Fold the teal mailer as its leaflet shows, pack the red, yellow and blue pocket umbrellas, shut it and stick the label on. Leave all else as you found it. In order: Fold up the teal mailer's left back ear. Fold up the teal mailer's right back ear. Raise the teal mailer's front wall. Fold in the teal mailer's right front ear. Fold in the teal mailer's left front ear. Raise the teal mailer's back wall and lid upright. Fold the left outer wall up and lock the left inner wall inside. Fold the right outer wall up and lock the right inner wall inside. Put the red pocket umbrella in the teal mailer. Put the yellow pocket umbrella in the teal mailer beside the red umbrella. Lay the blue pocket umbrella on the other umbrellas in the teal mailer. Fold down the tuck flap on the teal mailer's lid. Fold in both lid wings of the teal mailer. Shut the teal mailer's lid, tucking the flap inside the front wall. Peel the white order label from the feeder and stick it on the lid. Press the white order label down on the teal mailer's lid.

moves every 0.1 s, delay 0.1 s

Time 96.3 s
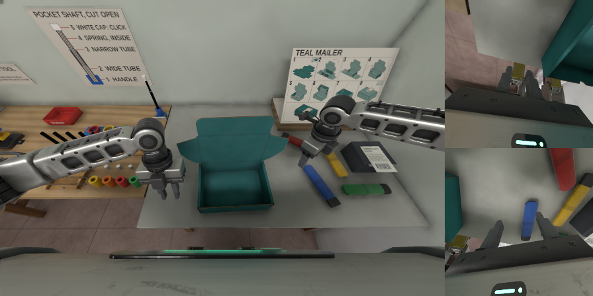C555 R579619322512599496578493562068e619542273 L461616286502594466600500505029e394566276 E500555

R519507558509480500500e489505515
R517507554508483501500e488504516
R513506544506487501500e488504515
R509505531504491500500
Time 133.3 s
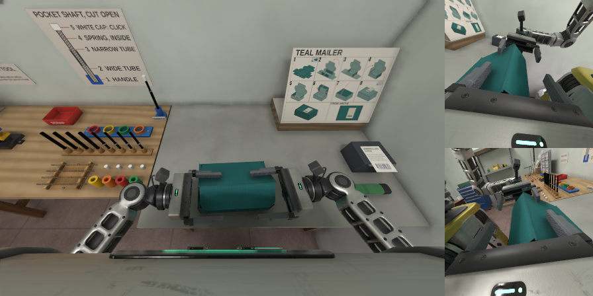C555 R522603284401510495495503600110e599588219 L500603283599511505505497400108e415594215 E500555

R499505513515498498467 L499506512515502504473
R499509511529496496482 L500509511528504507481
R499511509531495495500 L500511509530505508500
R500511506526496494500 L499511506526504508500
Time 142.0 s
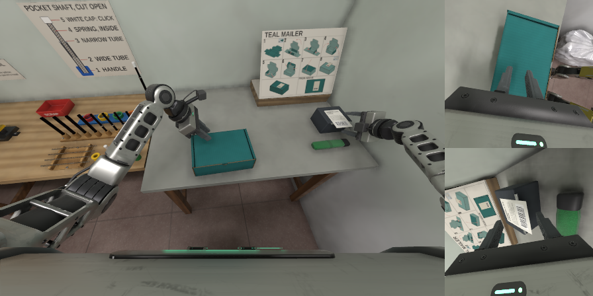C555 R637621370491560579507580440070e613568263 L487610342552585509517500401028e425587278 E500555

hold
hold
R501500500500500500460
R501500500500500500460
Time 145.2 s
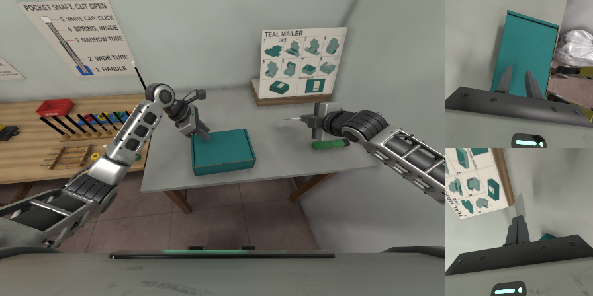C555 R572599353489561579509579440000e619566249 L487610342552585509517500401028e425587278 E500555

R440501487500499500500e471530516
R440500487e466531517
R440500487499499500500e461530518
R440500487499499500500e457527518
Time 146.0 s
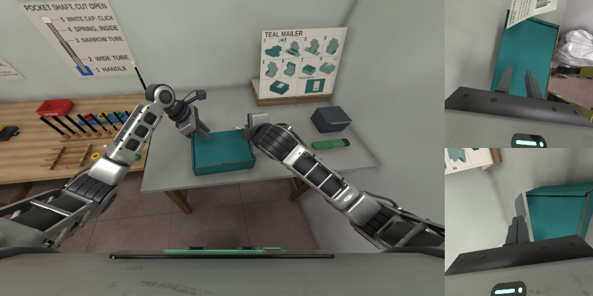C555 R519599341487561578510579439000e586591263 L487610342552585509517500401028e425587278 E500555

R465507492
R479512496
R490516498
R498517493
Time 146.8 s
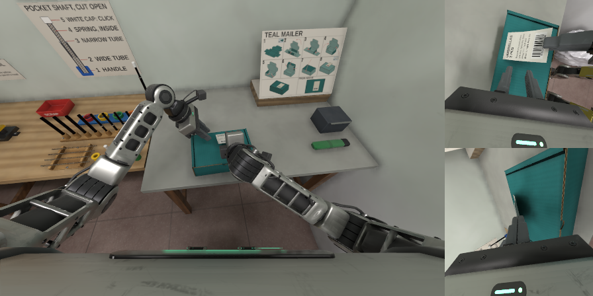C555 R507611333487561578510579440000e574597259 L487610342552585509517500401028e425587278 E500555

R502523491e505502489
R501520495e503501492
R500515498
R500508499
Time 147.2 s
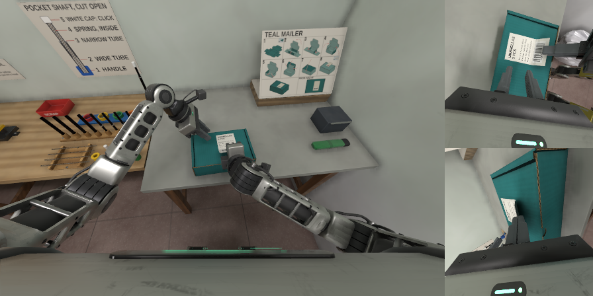C555 R507620330487561578510579440000e577598254 L487610342552585509517500401028e425587278 E500555

hold
hold
L510504501
L522507503
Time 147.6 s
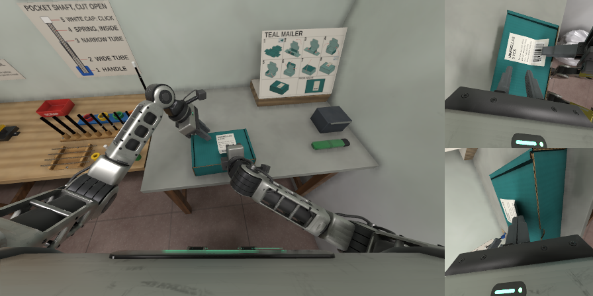C555 R507620330487560579510580441000e577598254 L488610342552585509517500401028e425587278 E500555

L532510504
L535513504
L530517504
L521520503
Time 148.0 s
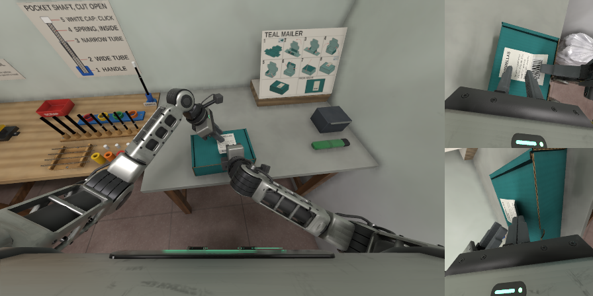C555 R507620330487560579510580441000e577598254 L501615343552585509517500401028e433588280 E500555

L511521501
R500503499498500500513 L504518500
R500500500 L500511500
R500496499
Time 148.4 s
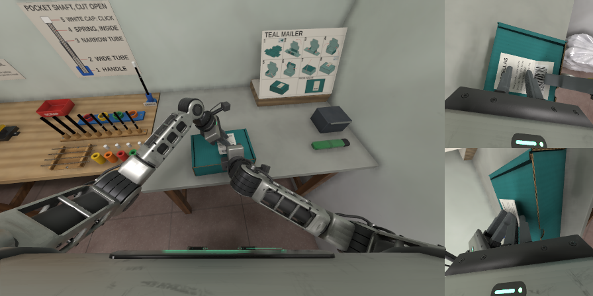C555 R507621330487561578510579440013e578598254 L506622344553585509517500401028e438588280 E500555

R502489492
R505485484
R511482482
R518482485500500500537e518495494 L500504500
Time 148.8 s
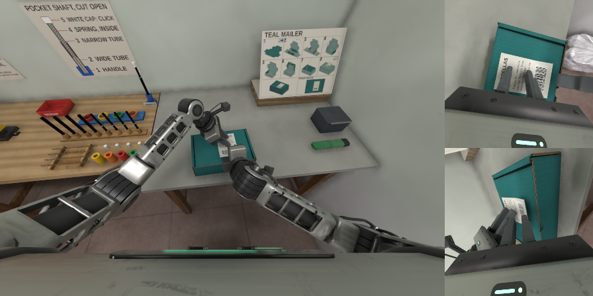C555 R509615326487561578510579440013e579598252 L506622344553584509517501401028e438589280 E500555

R527482490e526490495 L500496500
R533482496e530487495 L500487498
R532485498e529485495 L502481491e500501497
R526488498 L502484482
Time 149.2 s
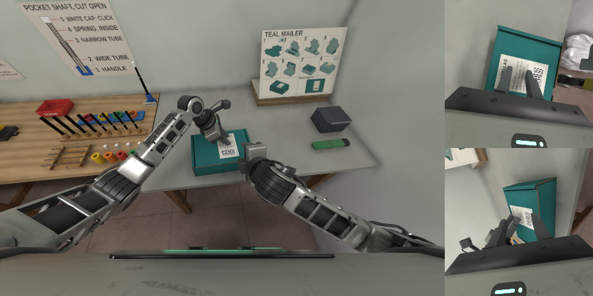C555 R521607322487561578510579440050e589594249 L506619343552585509517500401028e437588280 E500555

R515493499 L503495478
L503506480
L502514487
L501517495
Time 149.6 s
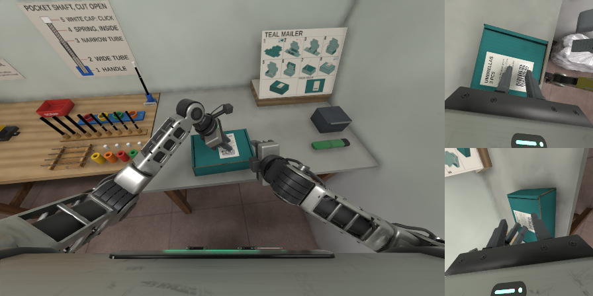C555 R526605321486561578510579440050e596590248 L507618334552585509517500401028e436591275 E500555

L500515499
L500511499
hold
L500503499500500501532
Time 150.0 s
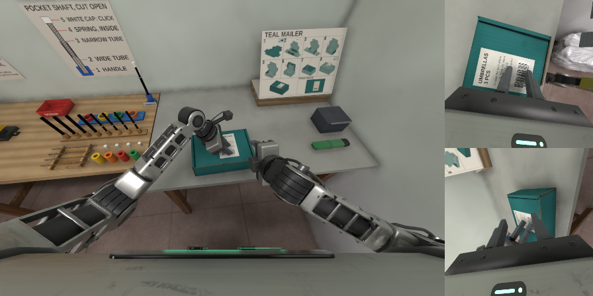C555 R526605321487561578510579440050e596591248 L507623334553584509517501401028e436593273 E500555

L497495499499500501500
L493484498
L486475497
L479474494
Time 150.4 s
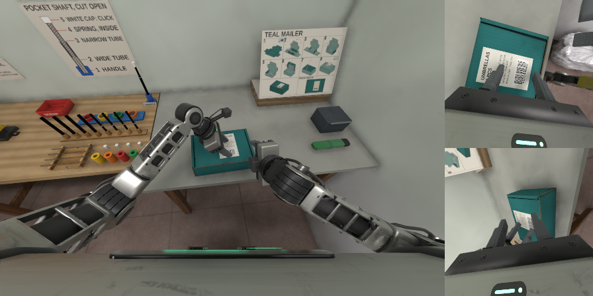C555 R526605321487561578510579440050e596591248 L505618333552585509517500401060e435592273 E500555

L472479492
L467485490
L462489488
L461490488e474499484
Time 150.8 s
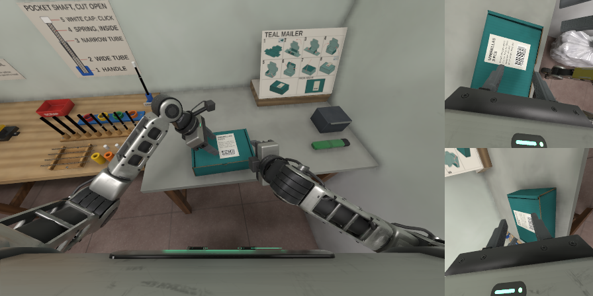C555 R526605321487561578510579440050e596591248 L492610329552585509517500401060e426591272 E500555

L467492489
L475494492
L486497496
hold
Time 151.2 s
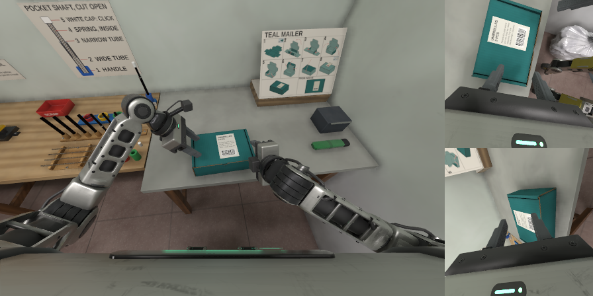C555 R526605321487561578510579440050e596591248 L479606325552585509517500401060e416591265 E500555

hold
hold
hold
hold
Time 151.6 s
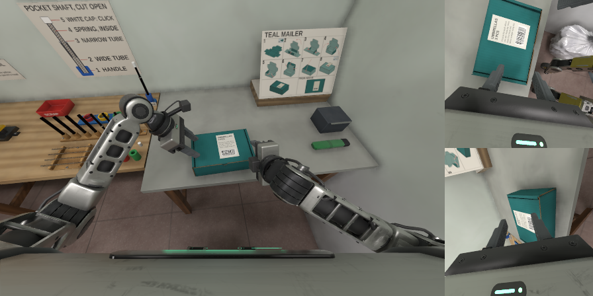C555 R526605321487561578510579440050e596591248 L478607325552585509517500401060e415590265 E500555

hold
hold
hold
hold
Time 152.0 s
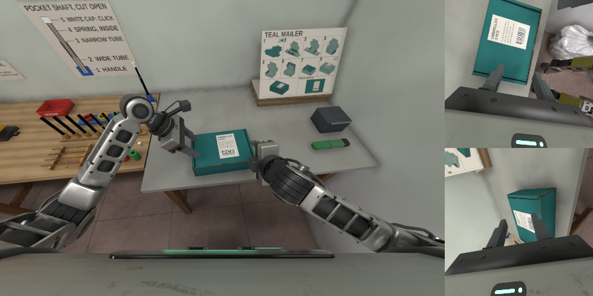C555 R526605321487561578510579440050e596591248 L479607325552585509517500401060e415590265 E500555

done
